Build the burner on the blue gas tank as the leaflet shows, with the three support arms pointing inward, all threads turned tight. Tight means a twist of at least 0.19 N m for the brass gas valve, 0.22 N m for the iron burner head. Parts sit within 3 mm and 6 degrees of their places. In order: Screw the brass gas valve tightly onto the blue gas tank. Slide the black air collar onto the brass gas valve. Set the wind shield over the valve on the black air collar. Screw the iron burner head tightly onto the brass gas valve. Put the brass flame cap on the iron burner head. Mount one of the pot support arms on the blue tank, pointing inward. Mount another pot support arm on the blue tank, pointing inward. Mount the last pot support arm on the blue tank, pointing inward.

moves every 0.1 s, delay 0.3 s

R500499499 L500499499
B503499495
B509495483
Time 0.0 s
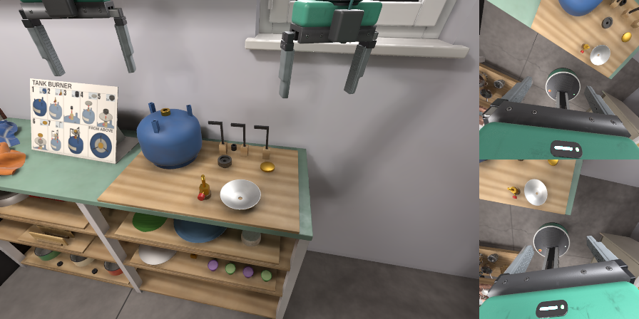C538 R535538343500600500599500517110e616498299 L437532352500600500598500518110e389492273 E491538

B518490468
L503501502 B527485453
B534480441
R503501501 B537477433
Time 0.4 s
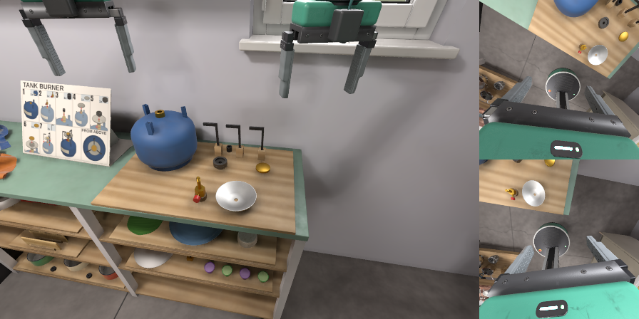C538 R535537344500600500599500517110e615498301 L437531352500600501598499518110e390492272 E491538

B539477430
B537478432
B534480437
B530482446
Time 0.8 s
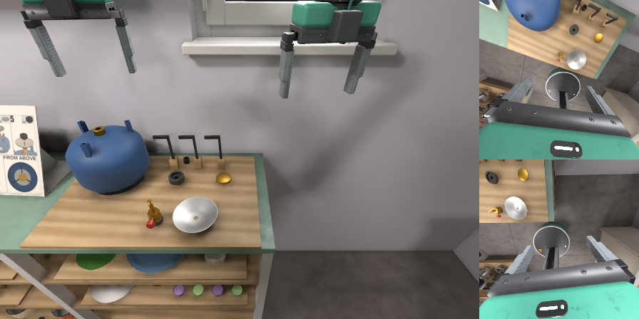C539 R535538344500600500599500517110e613498300 L437532352500600500598500518110e388492268 E491538

B523487460
B514492475
hold
hold
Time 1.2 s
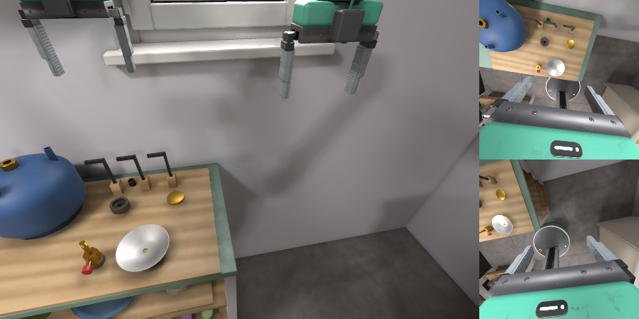C539 R535538343500600500599500517110e614498299 L437532352500600500598500518110e388492269 E491538

hold
hold
hold
hold
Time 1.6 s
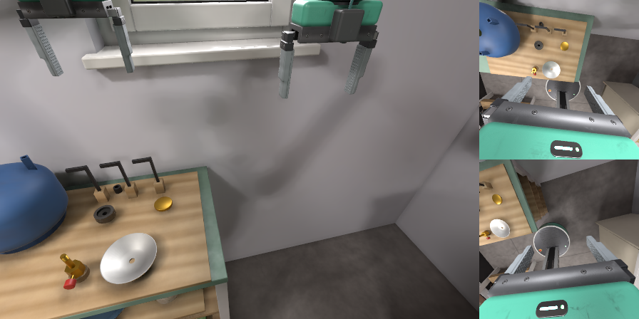C538 R535537343500600500598500517110e616498299 L437531351500600500598500518110e389492273 E491538

hold
hold
hold
hold
